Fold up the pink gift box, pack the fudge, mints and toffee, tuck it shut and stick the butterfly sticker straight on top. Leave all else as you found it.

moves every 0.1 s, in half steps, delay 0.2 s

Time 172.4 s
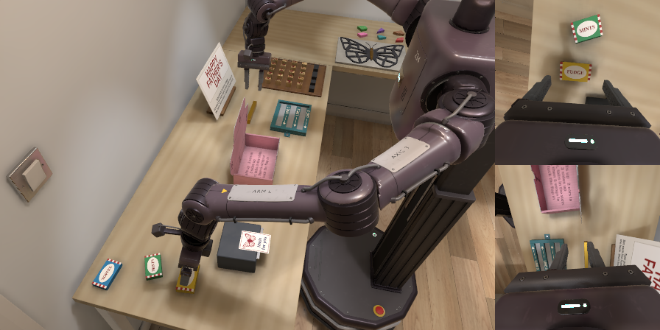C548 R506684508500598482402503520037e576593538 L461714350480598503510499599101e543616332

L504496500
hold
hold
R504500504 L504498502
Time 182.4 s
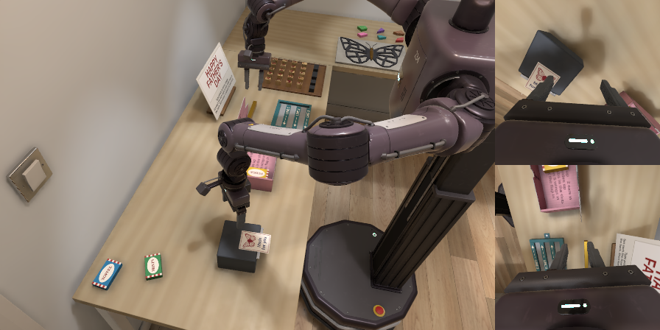C548 R506684509500598483402503520037e577593538 L488705382499600499465501594092e538598340

L492498483500508500500e497510506
L500498496e495508511
hold
hold
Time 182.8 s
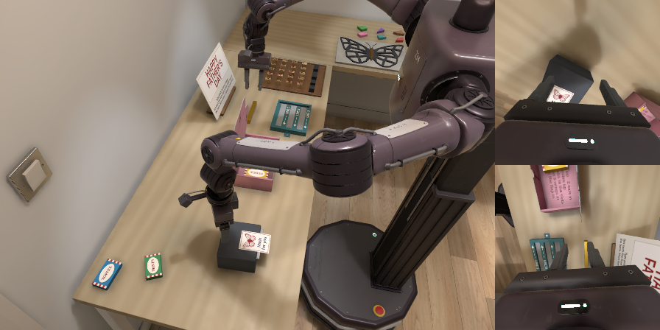C548 R506684509500598483402503520037e577593538 L483705375500600500476500597089e538600339

hold
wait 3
L504498502
hold
hold
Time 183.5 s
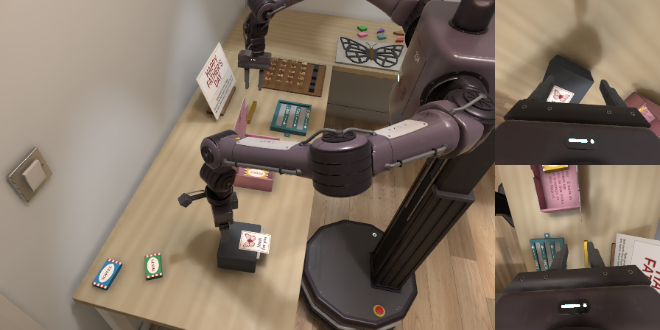C548 R506684509500598483402503520037e577593538 L483705376500600500476500597089e538600339

hold
B502500500
B508503500
L502500502 B516506500
B525509500
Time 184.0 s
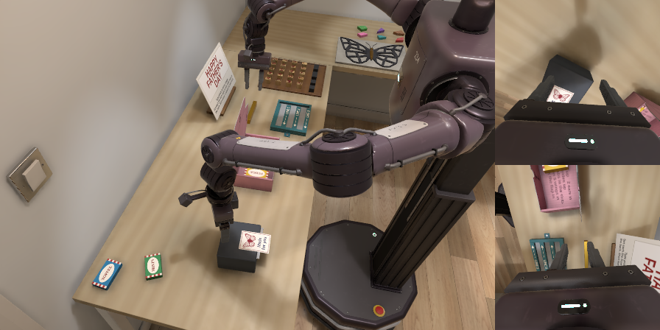C548 R505684509500598483402503520037e575593538 L482705376500600500476500597089e537600338

B532511500
B537513500
B539514500
B541514500
